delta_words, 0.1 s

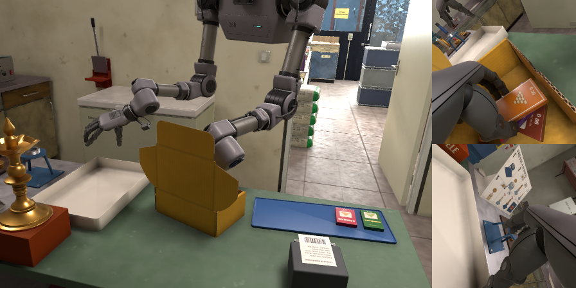R -396 460 1214, -42 87 25, -82 -24 -52, 96, tips 15 -12 123, 26 105 124, 5 106 125, -16 106 122, -40 102 103. L -33 562 987, -1 100 1, 81 1 -58, 47, tips 15 -15 124, 23 -77 125, 5 -77 125, -12 -43 56, -28 -40 51. Base. Camera 607, 1 35 94, 100 -3 0

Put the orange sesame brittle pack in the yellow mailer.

R right 0 L right 0 open 1t500500500i500499500m500499500r500500500l500501501 B500500500
